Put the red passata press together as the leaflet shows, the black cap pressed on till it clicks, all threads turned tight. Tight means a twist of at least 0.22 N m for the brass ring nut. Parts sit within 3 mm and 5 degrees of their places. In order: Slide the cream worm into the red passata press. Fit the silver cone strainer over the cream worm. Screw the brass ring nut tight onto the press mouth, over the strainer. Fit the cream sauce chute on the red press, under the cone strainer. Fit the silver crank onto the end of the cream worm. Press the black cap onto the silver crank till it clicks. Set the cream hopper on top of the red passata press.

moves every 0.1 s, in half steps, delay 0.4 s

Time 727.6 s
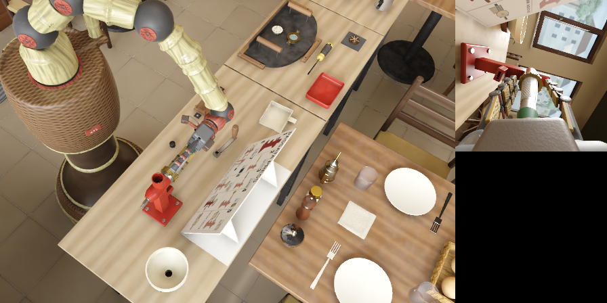C561 R470789394445500417533408478067e455699463

R496496501562500591500
R496496501562500591500
R497496499559500590500
R497498499559500590500
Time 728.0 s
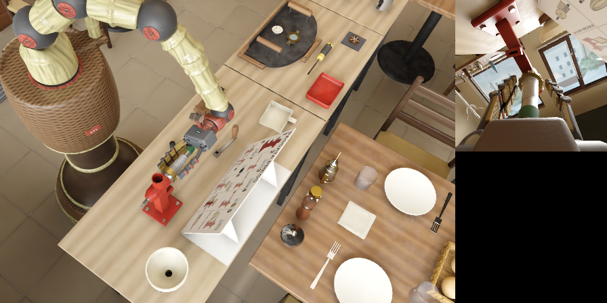C561 R470789394444500417579468447067e458698462

R498498501562500591500
R498496501562500591500
R496496501560500592500
R496496501560500592500
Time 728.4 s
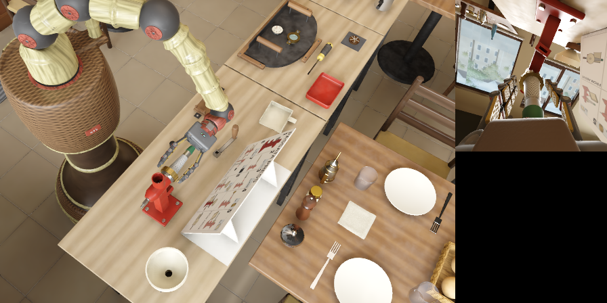C561 R470789394444500417573548451067e459697462

R497496499561500589500
R497498499561500589500
R496498501556500585500
R497496502546500570500
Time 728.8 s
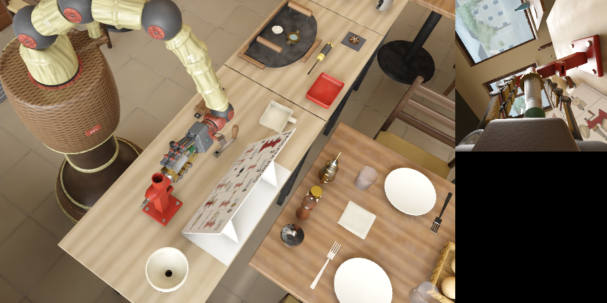C561 R470789394445500417519597487067e461696462

R498496501532500549476
R497496499514500522500
R496496501503500505500
hold
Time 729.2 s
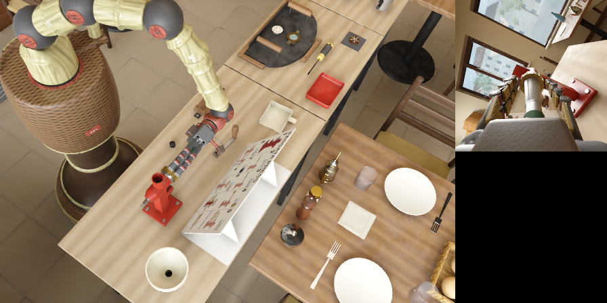C561 R470790394445500417457586529067e462695462

hold
hold
hold
hold
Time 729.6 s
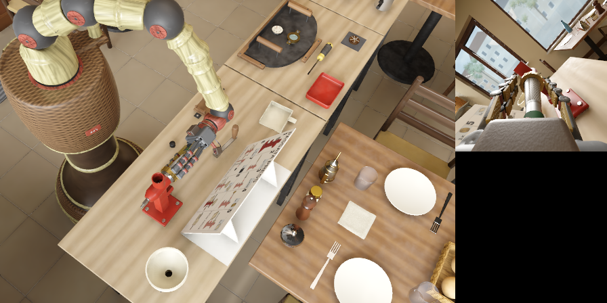C561 R470789394445500417444574537062e462695462

R499494498495500492500
R499494498481500472500
R499494498466500448500
R499494498450500427500
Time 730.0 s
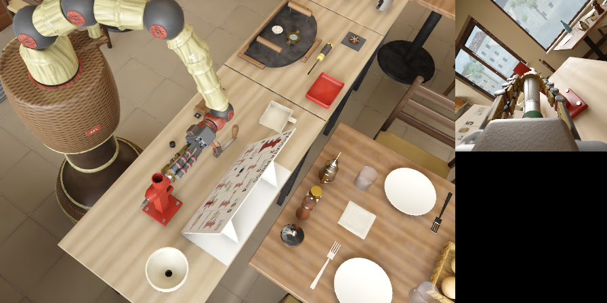C561 R470790395445500417444574537054e462695462

R499494498441500414500
R499494498439500406500
R499492498438500405500
R499492498437500407500
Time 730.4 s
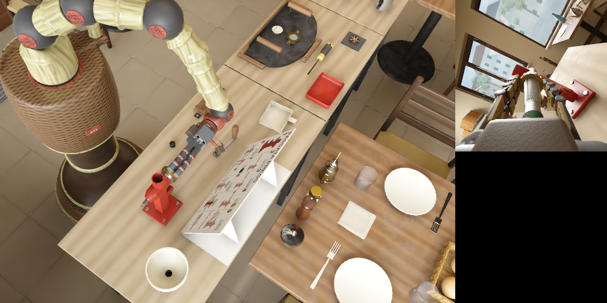C561 R470790395444500417467592522054e462695462

R499492498437498407500
R499492498436498406500
R497492499437498407500
R497492499438500409500
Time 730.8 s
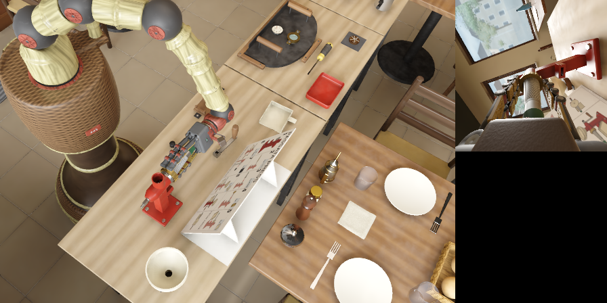C561 R470790394444500417533592478054e461696462

R497492499438500409500
R497492499437498407500
R497492499437498407500
R496492501438500409500
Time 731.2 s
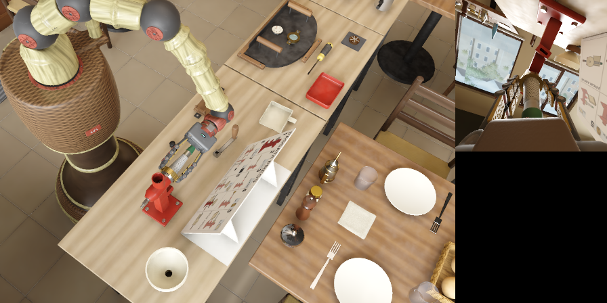C561 R470790394444500417579532447054e460697462

R496492501438500409500
R496492501438500409500
R496492501438500409500
R496492501438500409500
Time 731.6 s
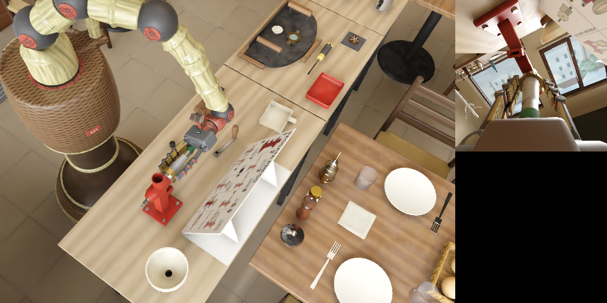C561 R470790394444500417572451451054e458698462

R496494501438500409500
R496494501438500409500
R496494501438500409500
R496494501438500409500
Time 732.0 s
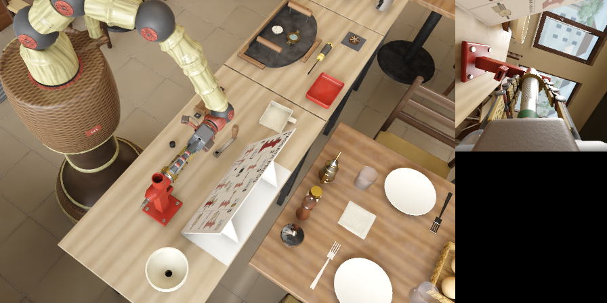C561 R470790394444500417519403487054e456699463

R496496501438500409500
R496496501438500409500
R496496501443500416500
R497496499452500431500
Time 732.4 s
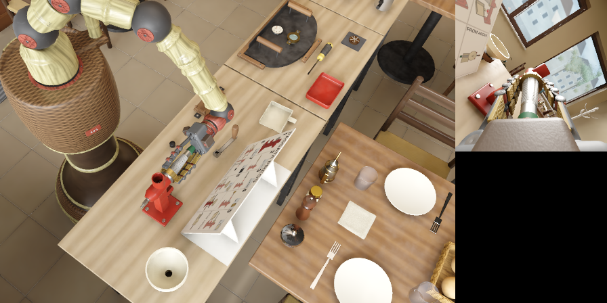C561 R470789394444500417453417531054e453700463

R497496499468500451500
R497496499485500477500
hold
hold
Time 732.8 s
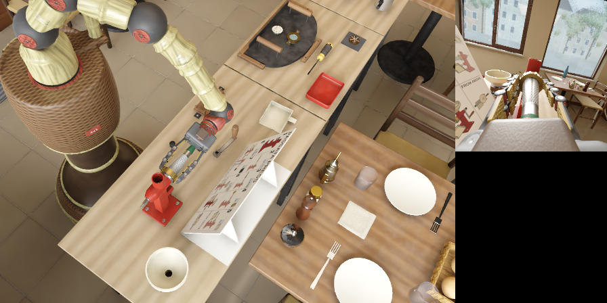C561 R469789394444500417418481555054e451702464

R497496499500500500513
hold
hold
hold
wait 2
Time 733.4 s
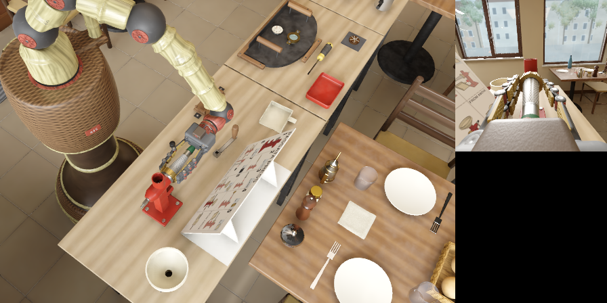C561 R469789394444500417417500556054e450703464

hold
R496496501511500517500
R496496501525500539500
R497496499540500562500e508506497
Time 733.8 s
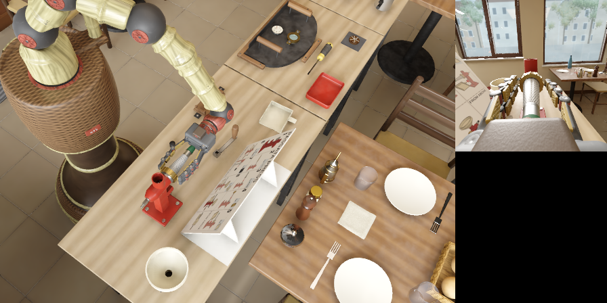C561 R469789394444500417417500556067e450703464

R497496499552500580500
R497496499558500589500
R496496501562500591500
R496498501562502591500
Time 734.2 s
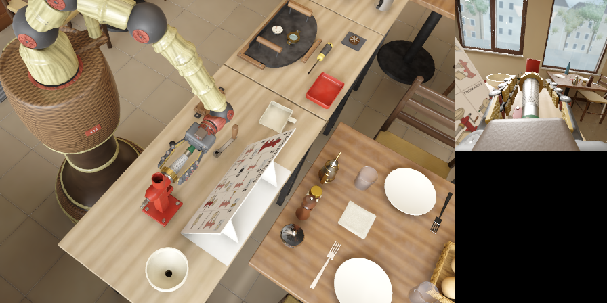C561 R469789394444500417419476554067e450702464

R497496499560502592500
R497496499560500592500
R496496501560500592500
R497496502559500590500
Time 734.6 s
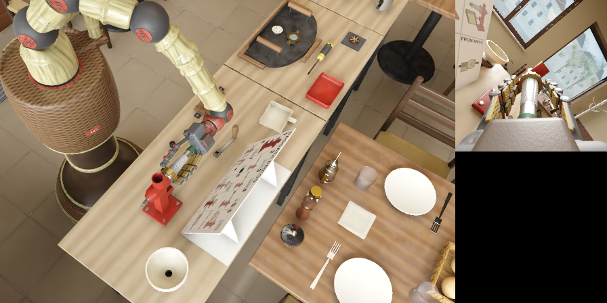C561 R469789394445500417458414528067e452701463

R497498502562500591500
R497496499562500591500
R497496499560500592500
R497496499559500590500
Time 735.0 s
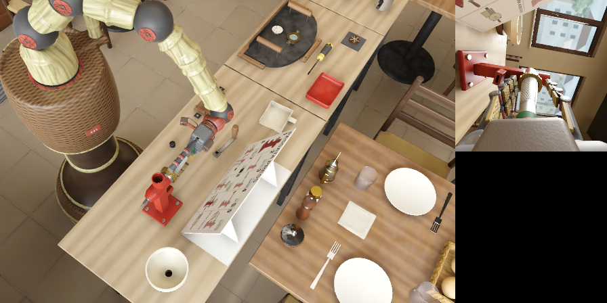C561 R469789394444500417525405484067e455699463

R497496499559500590500
R496498501560500592500
R496498501560502592500
R498496501560502592500
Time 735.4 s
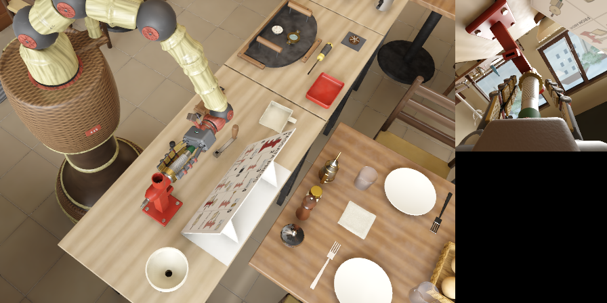C561 R469789394445500417576458450067e457698462

R498496501562500591500
R497496499561500589500
R496496501561500589500
R496498501560500592500
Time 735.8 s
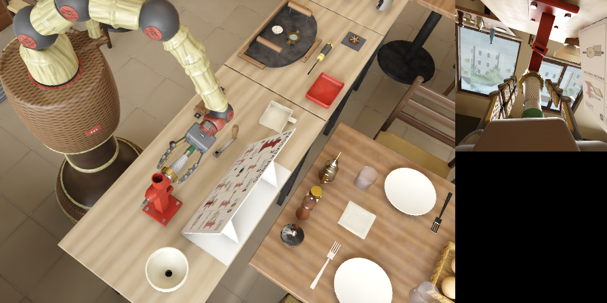C561 R469789394444500417576539448067e459697462

R498496501560500592500
R497496499560500592500
R497496499561500589500
R496496501552500576500
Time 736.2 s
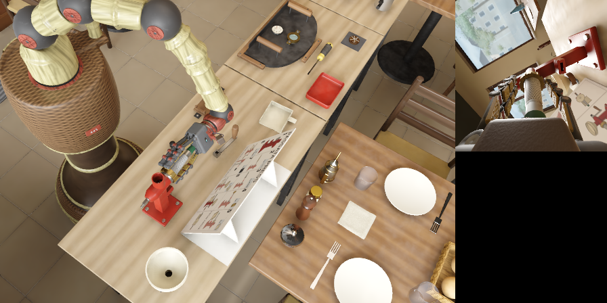C561 R469789394444500417528594481067e461696461

R497496502538500559476
R497496502523500535500
hold
R497496499
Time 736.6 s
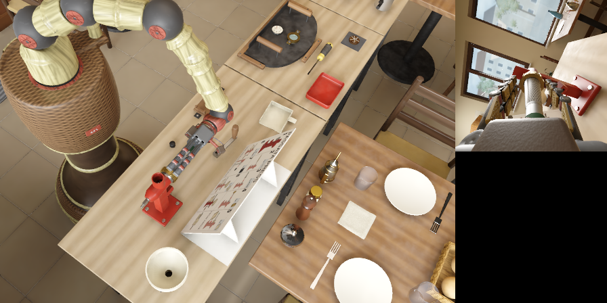C561 R469789394445500417462589525067e462695461

hold
R499496498500500500500
hold
hold
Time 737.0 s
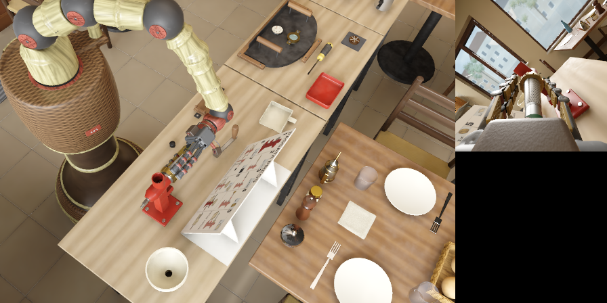C561 R469789394445500417444574537059e462695461

R499494498499500498500
R499494498488500482500
R499494498472500461500
R499494498457500437500
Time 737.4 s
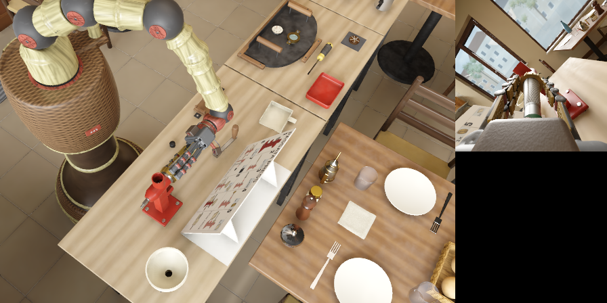C561 R469790394444500417444574537054e462695461

R499494498445500419500
R499494498438498409500
R499494498436498406500
R499492498436498406500
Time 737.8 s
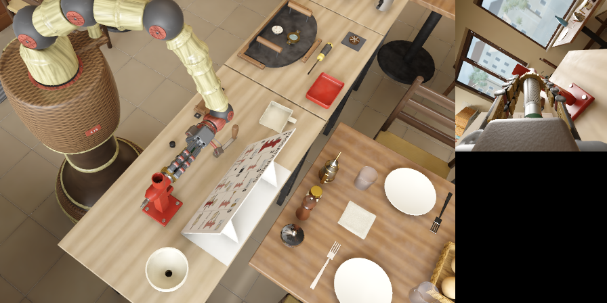C561 R469790394444500417460588527054e462695461

R499492498437500407500
R499492498437500407500
R499492498437498407500
R497490499437498407500
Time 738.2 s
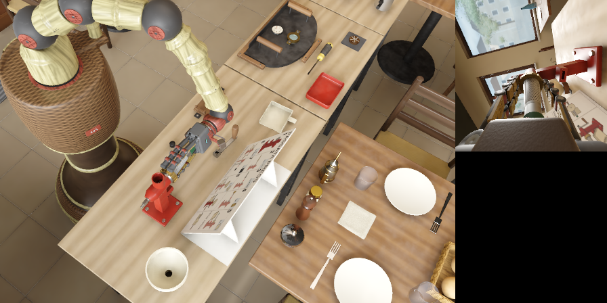C561 R469790394444500417525595483054e461696461

R497490499437500407500
R497490499437500407500
R497490499438500409500
R496492501438500409500
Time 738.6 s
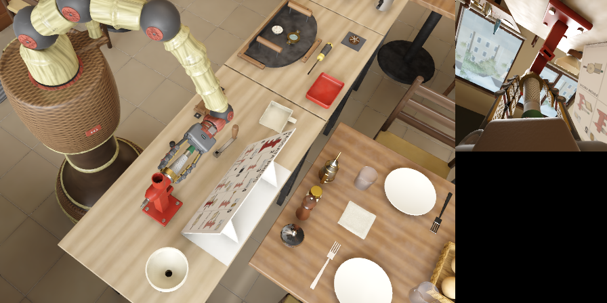C561 R469790394444500417575542449054e460697461

R496492501437500410500
R496492501437500410500
R496494501438500409500
R496494501438500409500
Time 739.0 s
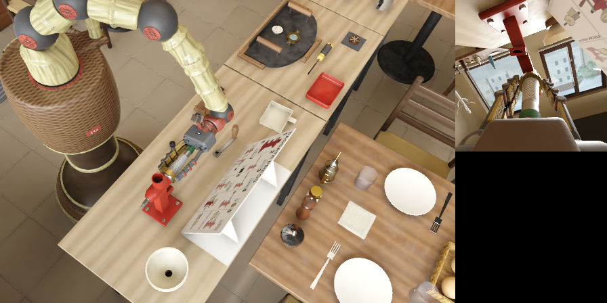C561 R469790393444501417576461448054e458697462

R496494501438500409500
R496494501438500409500
R496494501438500409500
R496494501438500409500
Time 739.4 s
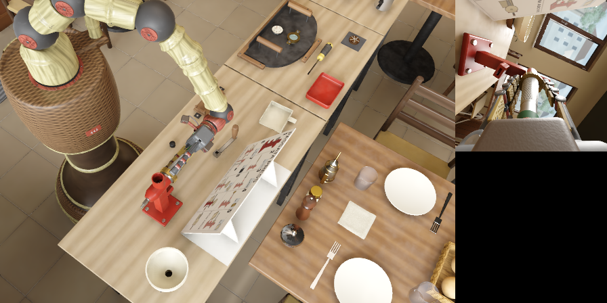C561 R469790393444500417527406481054e456698462

R497494499438500409500
R497494499438500409500
R497494499438500409500
R497494499447500422500
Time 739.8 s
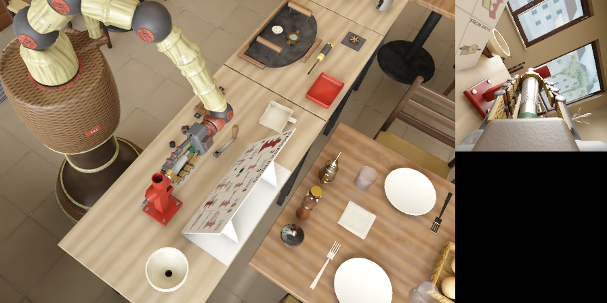C561 R469790393444500417461412526054e454700463

R497494499459500441500
R497494499474500464500
hold
Re494514499
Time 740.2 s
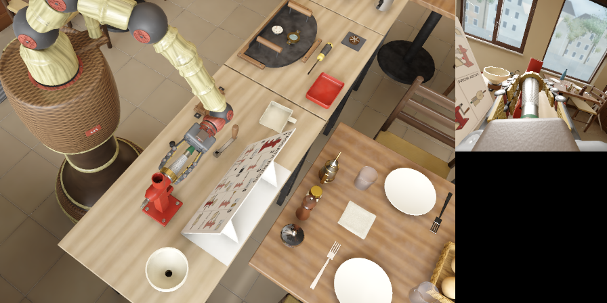C561 R469790393444500417420474554054e451701463

hold
hold
R497494499500500500513
hold
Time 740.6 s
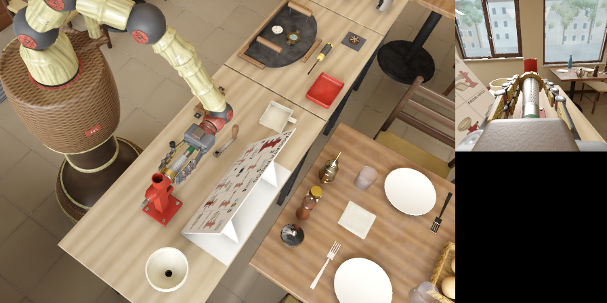C561 R469790393444500417417500556054e450702463

hold
hold
hold
hold
